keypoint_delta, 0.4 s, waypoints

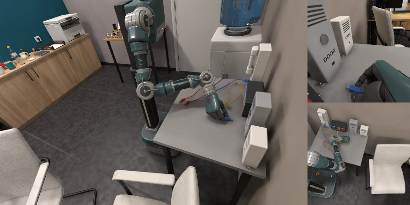R 266 609 531, 56 77 -31, -48 0 -88, 3, tips 15 34 125, 16 61 126, 7 43 74, -10 40 66, -21 39 60. Base. Camera 624, -11 64 76, 99 17 0

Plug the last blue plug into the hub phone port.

R501501500497501497501501505t504532484i506469484m500500497r500500497l500500497 B500500500
